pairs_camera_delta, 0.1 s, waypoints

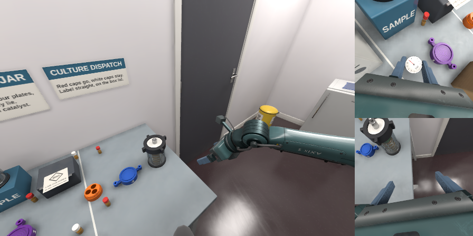R 127 138 526, -41 46 79, 70 -41 59, 108. L -608 370 358, 13 33 94, 98 12 -18, 40. Base. Head 2 34. Camera 567, 0 -83 -56

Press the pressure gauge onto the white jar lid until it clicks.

R: position x=+0 y=+0 z=+0 | L: position x=+4 y=-48 z=-10 rotation rx=+0.5 ry=+0.1 rz=+0.0 grip=-10 | base forward=+0 left=+0 turn_left=+0.0 | head pan=+0.0 tilt=-0.5
